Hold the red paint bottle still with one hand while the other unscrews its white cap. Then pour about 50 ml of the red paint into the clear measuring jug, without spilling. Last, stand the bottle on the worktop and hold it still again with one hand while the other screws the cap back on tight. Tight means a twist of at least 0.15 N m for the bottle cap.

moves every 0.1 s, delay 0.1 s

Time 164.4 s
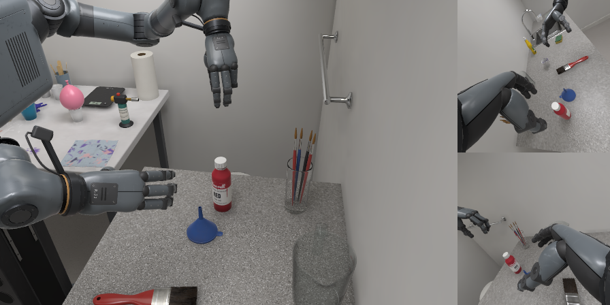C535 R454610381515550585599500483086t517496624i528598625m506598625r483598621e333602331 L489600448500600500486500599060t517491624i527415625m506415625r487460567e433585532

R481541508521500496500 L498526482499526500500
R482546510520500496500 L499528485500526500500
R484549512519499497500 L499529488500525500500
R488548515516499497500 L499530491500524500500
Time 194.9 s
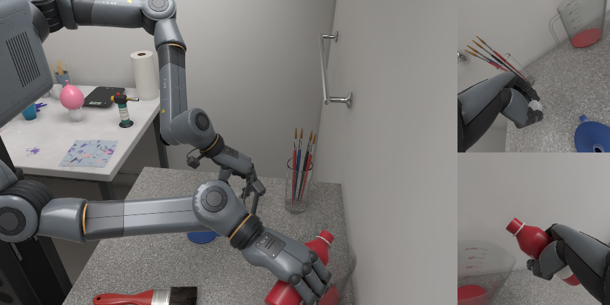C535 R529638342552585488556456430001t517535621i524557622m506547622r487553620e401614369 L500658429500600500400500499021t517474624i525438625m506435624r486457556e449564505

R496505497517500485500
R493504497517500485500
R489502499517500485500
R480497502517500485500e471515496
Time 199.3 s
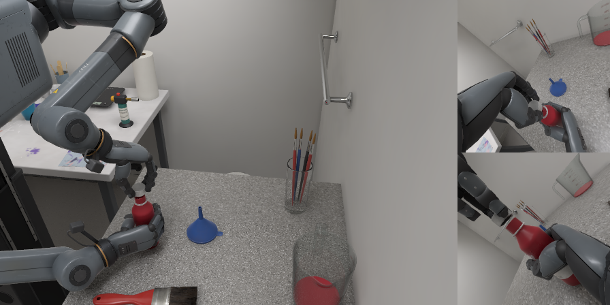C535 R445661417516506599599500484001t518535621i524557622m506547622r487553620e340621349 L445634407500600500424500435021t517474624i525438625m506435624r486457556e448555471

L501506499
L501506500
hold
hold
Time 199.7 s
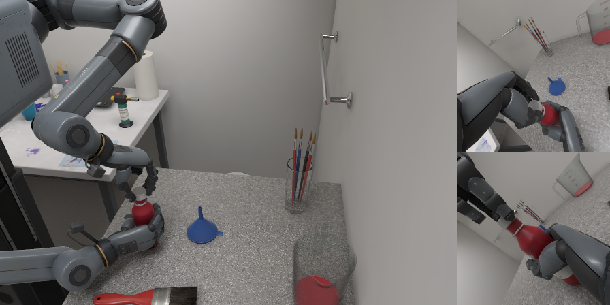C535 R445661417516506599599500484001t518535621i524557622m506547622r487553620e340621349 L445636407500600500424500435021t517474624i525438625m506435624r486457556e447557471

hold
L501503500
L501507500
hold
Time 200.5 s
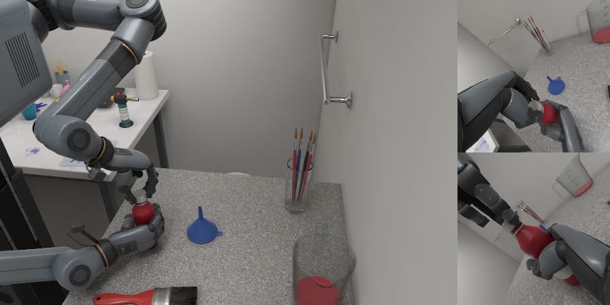C535 R445661417516506599599500484001t518535621i524557622m506547622r487553620e340621349 L445638406500600500424500435021t517474624i525438625m506435624r486457556e447557471

hold
hold
L501502500500505500500
L501502500500511500500
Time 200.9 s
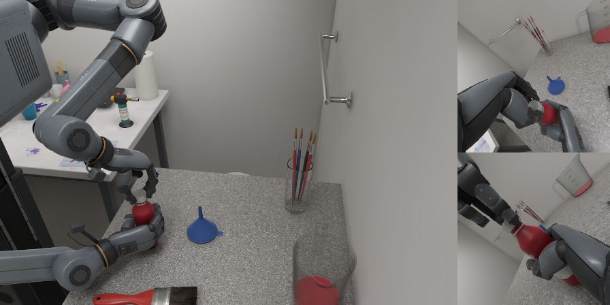C535 R445661417516506599599500484001t518535621i524557622m506547622r487553620e340621349 L445638406500600500424500435021t517474624i525438625m506435624r486457556e447557471

L501502500500519501500
L501502500500527501500e503486511
L500502500500534500500
L500502500500540500500
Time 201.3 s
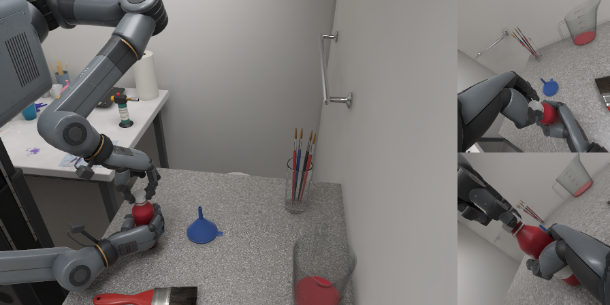C535 R445661417516506599599500484001t518535621i524557622m506547622r487553620e340621349 L444638406500600500407500463021t518474624i525438625m506436624r486457556e449552476

L500502500500543501500e503480524
L500502500500544501500
L500502500500544501500e502484531
L500502501500544501500t502470489m500516493e500485531
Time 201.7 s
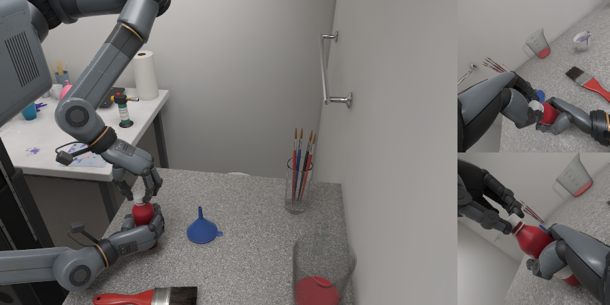C535 R445661417516506599599500484001t518535621i524557622m506547622r487553620e340621349 L444638406500600500403500524021t518474624i525438625m506436624r486457556e450544487

L500502501499544501500
L500502501499545501500e497488529
L500503502500545500500
L501503501500544500500
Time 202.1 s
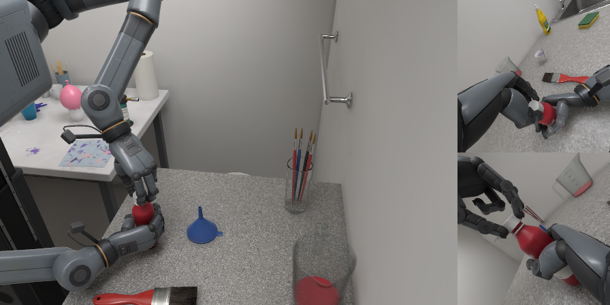C535 R445661417516506599599500484001t518535621i524557622m506547622r487553620e340621349 L443638406500600500437500577021t517474624i525438625m506436624r486457556e449538498

L501502501500544501500e496487507
L502502502500544501500
L502503501500544501500
L502502501500544501500
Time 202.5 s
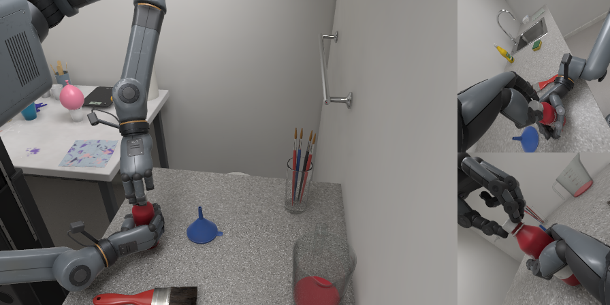C535 R445661417516506599599500484001t518535621i524557622m506547622r487553620e340621349 L443638407500600500496500600021t517474624i525438625m506436624r486457556e447532498

L502502501500544501500e499495475
L503502501500544500500
L503502502500545500500
Rt501523492m500498499 L503502501500545500500e498506466
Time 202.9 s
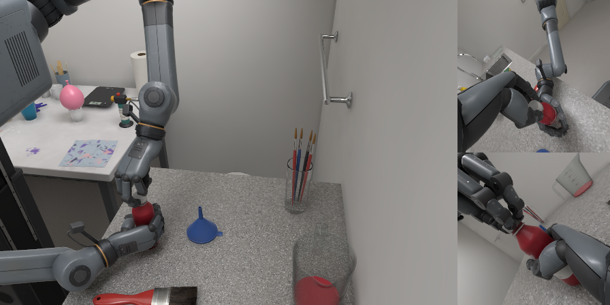C535 R445661417516506599599500484001t518535621i524557622m506547622r487553620e340621349 L443638407500600500557500582021t517474624i525438625m506436624r486457556e447531487

L503502500500544500500
L503502500500544500500e499517470
L503502500501544500500
R500504500500500500500 L503502500501544500500e498524472
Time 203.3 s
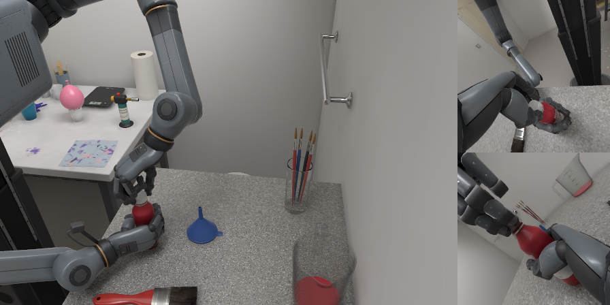C535 R445661417516506599599500484001t518535621i524557622m506547621r487553620e340621349 L443638408500600499595500532021t517474624i525438625m506435624r486457556e446536474

L503502499500544500500
L503502499500544500500e494520474
L503502499500545500500e494522476
L503502498500545500500e494522480
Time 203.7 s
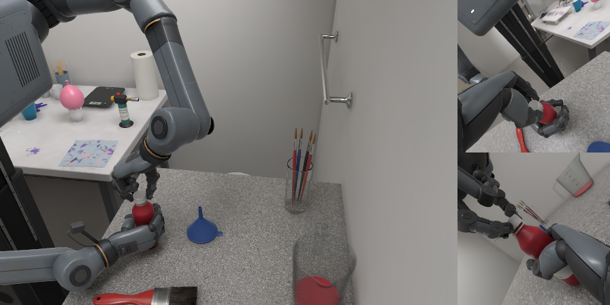C535 R445661417516506599599499484000t518535621i524557622m506547621r487553620e340621349 L444638408500600500595500468021t517474624i525438625m506435624r486457556e444545464

L503502498500544499500
L503502498500542499500
L502501498500537500500
L502501498500532500500t499471490
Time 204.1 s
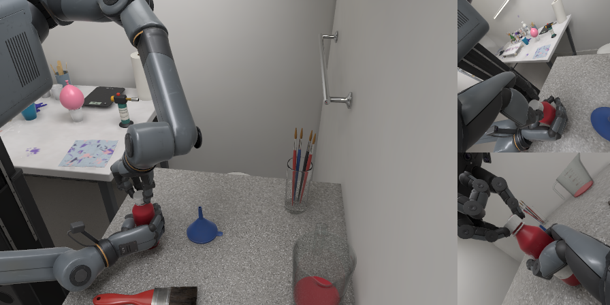C535 R445661417516506599599500484000t518535621i524557622m506547621r487553620e340621349 L444638408499600500559500419020t520473623i525436625m506436624r486457556e440547456

L503501499500524499500
L503501499500517499500
L502501500500509500500t496472489i499514495
hold
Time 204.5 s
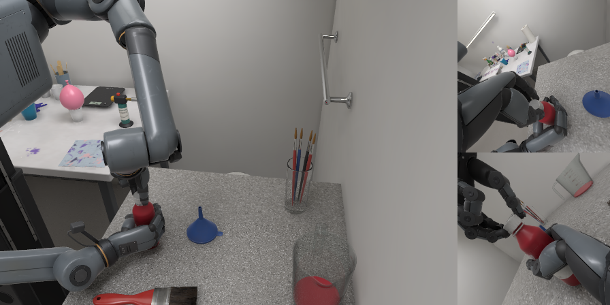C535 R445661417516506599599500484001t518535621i524557622m506547621r487553620e340621349 L444638408500600501532501405020t521473624i525436625m506436624r486457556e438545453

hold
L502501499
L502501499
Lt494472489
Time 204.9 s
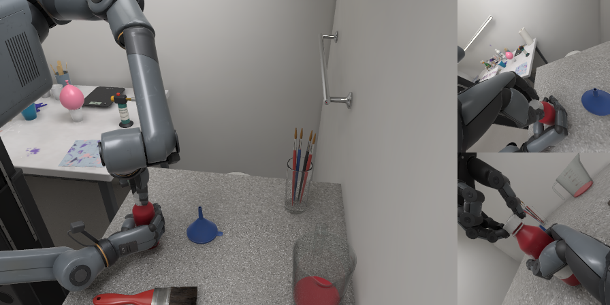C535 R445661417516506598599500484001t518535621i524557622m506547621r487553620e340621349 L444638408499600501532501405020t521473623i525437625m506436624r486457556e438545453

hold
hold
Rt501523491m500499500
L502501499499503500500
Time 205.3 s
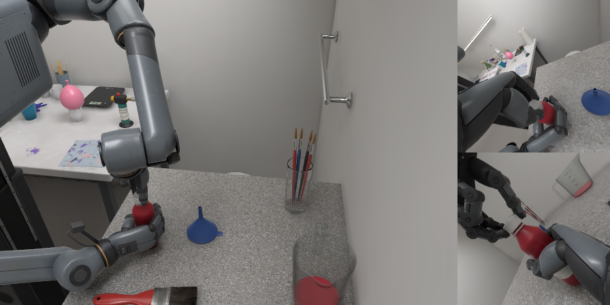C535 R445661417516506598599500484001t518535621i524557622m506547621r487553620e340621349 L444638408499600501532501405020t520473623i525437625m506435624r486457556e438545453

L502501499499507500500
L502501499500510499500t494472489i500513496
hold
hold
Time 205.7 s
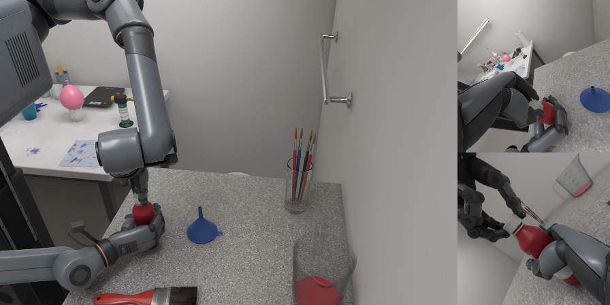C535 R445661417516506598599500484000t518535621i524557622m506547622r487553620e340621349 L445638408500600501524501403019t520472623i525437625m506435624r486457556e438544452

L502501499499502500500t493473489i500513496
hold
hold
hold
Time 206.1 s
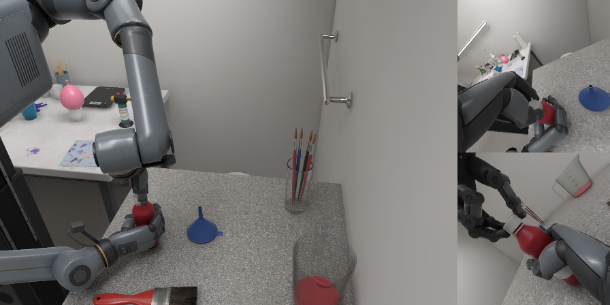C535 R445661417517506598599500483000t518535621i524557622m506547622r487553620e340621349 L445638408500600500524500403019t520472623i525437625m506435624r486457556e438544453

Lt492473490i500513496
hold
hold
hold
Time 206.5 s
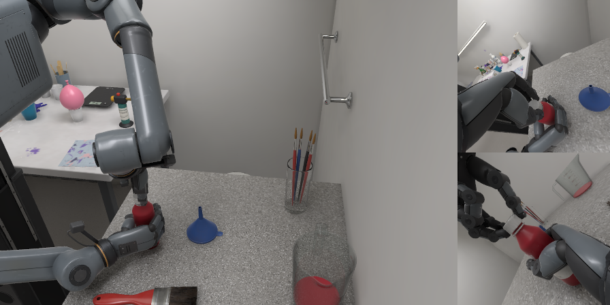C535 R445661417517506598599500483000t518535621i524557622m506547622r487553620e339621349 L445638408500600500524500403020t520472623i525437625m506435624r486457556e438544453

L501501499500507500500t491473489i500513496
L501501499500511500500
hold
L501501499499504500500
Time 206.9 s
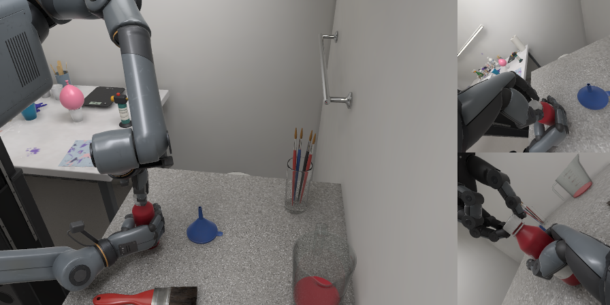C535 R445661417517506598599499483000t518535621i524557622m506547622r487553620e339621349 L445638408500600501516501401019t520472623i525437625m506435624r486457556e437543452

hold
hold
hold
hold
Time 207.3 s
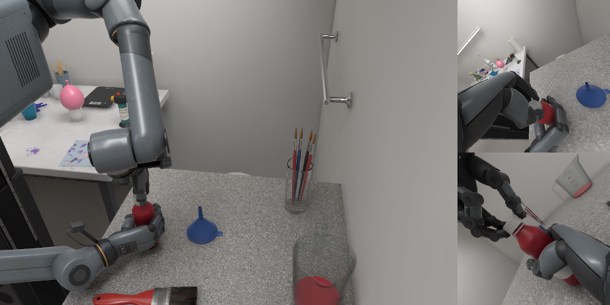C535 R445661417517506598599499483000t518535621i524557622m506547622r487553620e339621349 L445638408500600500515500401019t519472623i525437625m506435624r486457556e437543452

Lt490473489i500512496
hold
hold
hold
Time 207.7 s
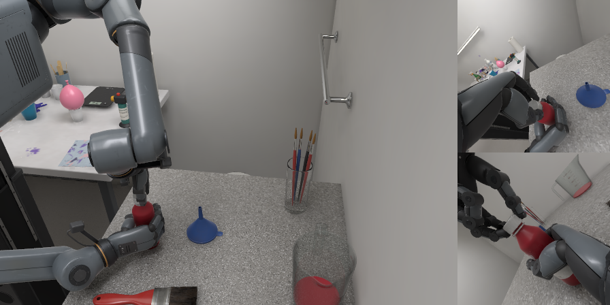C535 R445661417517506598599499483000t518535621i524557622m506547622r487553620e339621349 L445638408500600500515500401019t519472623i525437625m506435624r486457556e437543452

R499504500t500512496i500494498m500499499r500499500 Lt495486496i500506498m500509497
Rt500501500i500501500m500501500r500499500 Lt501500500i500500501m500501500
Rt500499500r500501500 Lt500501500i500499500m500499500
Rt500500499i500502500m500502500r500502500 Lt499502500i500499500m500499500
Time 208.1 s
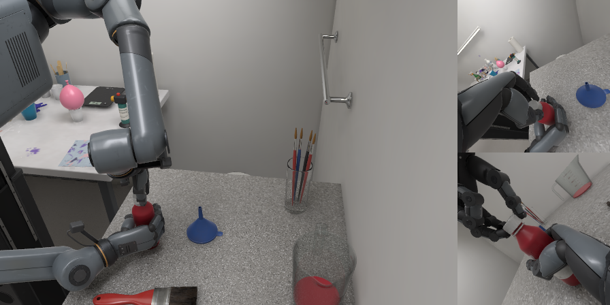C535 R445661417517506598599499483004t518532622i525559622m506548622r487553620e339621349 L445638408500600500515500401021t521473623i525436625m506434625r486457556e437543452

Rt500500499i500501500m500502500r500503500 Lt498502500i500498499m500498500
Rt499500499i500502500m500503500r500503500 Lt498503500i500498500m500498500
Rt499491501i501510501m500516502r499515501 Lt498509500i501489500m500492500r500502504
Rt498482502i502520502m500525502r498521500 Lt498513500i501485500m500485499r500503506
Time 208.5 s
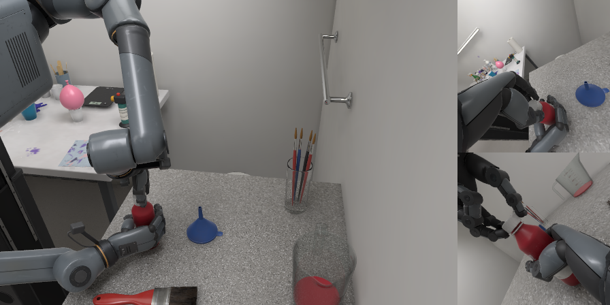C535 R445662417516506599599500484010t518530621i525562623m506551622r487557620e340621349 L445639407500600500514500401027t519476623i525434625m506431625r486457556e437543452

Rt499474502i503527501m500527502r498522500 Lt498516500i502482500m500480499r500502507
Rt500479501i502523501m500524501r498520500 Lm500488500r500501506
Rt500482500i502518500m500518501r499516501 Lm500496500r500500504
Rt500485500i501514500m500520500r499516500 Lr500500503
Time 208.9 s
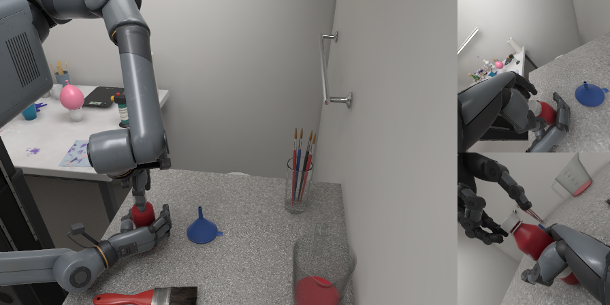C535 R445662417516506599599500484064t517505623i528590625m506582624r484583621e340621349 L445639407500600500514500401061t517491623i527415625m506413624r487460564e437543452

Ri501508500m500516500r499513500
Ri500503501r499511499
Rm500505500
Ri500499500r500503500
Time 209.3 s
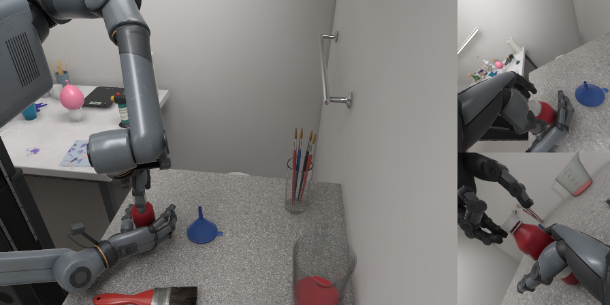C535 R445662417516506599599500484091t517493623i529601625m506600625r483600621e340621349 L445639407500600500514500401062t517493623i527414625m506414624r487460566e437543452

L500497500
L500491500
R499500497i500504498 L500482500
R498499491 L500473500
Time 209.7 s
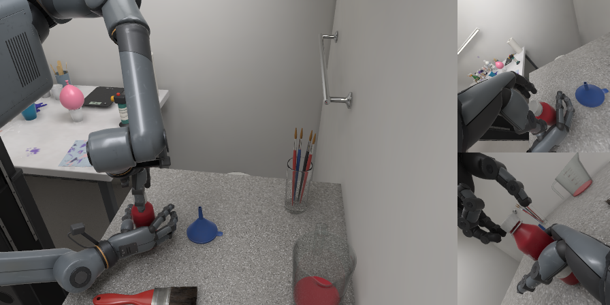C535 R445662417516506599599500484090t517493623i528596626m506601625r483601621e340621349 L445636407500600500514500401062t517493623i527414625m506414624r487460566e437540453

R497498483 L500467500
R496497475 L500463500
R495495468 L499465500
R494492464 L500470500
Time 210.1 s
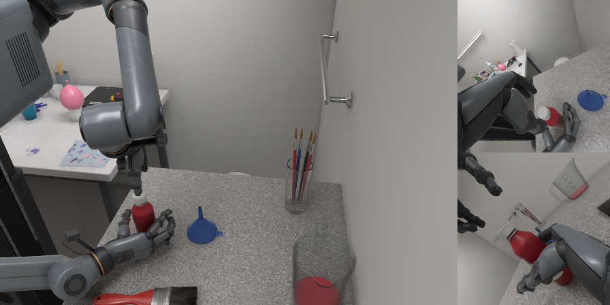C535 R444661408516506599599500484090t517493623i528597626m506601625r483601621e338617343 L445622407500600499514499401062t517493623i527414625m506414624r487460566e437531456

R494488464 L500478500e496486502
R494485467 L500485500
R495484471501500500500 L500491500
R496485477
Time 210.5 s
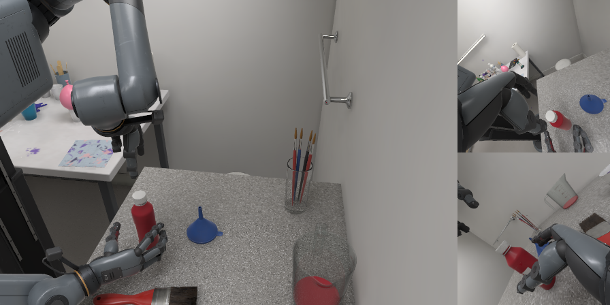C535 R441655393516506599599500484090t517493623i528597626m506601625r483601621e335609336 L445613407500600500514500401062t517493623i527414625m506414624r487460566e436526458

R497488483
R498491488
R499494492 L500500501
hold
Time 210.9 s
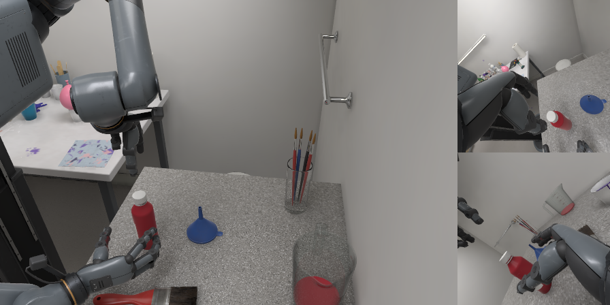C535 R440651386516505599599500484090t517493623i528597626m506601625r483601621e334605332 L445612407500600500514500401062t517493623i527414625m506414624r487460566e436526458

hold
hold
hold
hold
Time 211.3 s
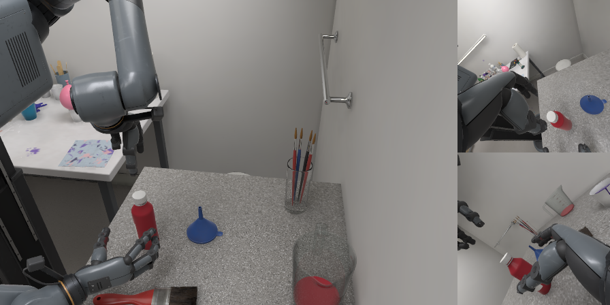C535 R440650386516505599599500484090t517493623i528597626m506601625r483601621e334605332 L445612407500600500514500401062t517493623i527414625m506414624r487460566e436526458

hold
hold
hold
hold
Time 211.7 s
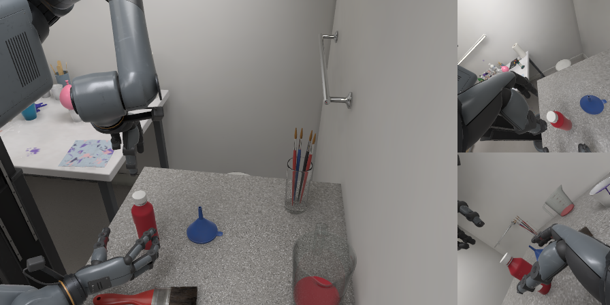C535 R440650386516505599599500484090t517493623i528597626m506601625r483601621e334605332 L445612407500600500514500401062t517493623i527414625m506414624r487460566e436526458

hold
hold
hold
hold
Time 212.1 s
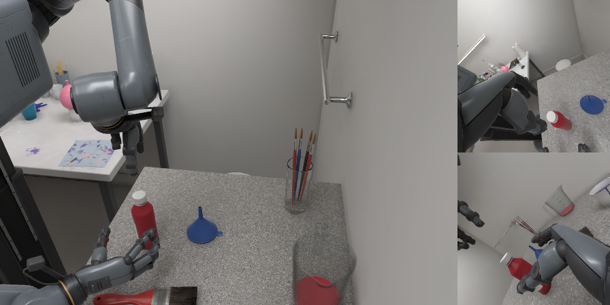C535 R440650386516505599599500484090t517493623i528597626m506601625r483601621e334605332 L445612407500600500514500401062t517493623i527414625m506414624r487460566e436526458

hold
hold
hold
hold
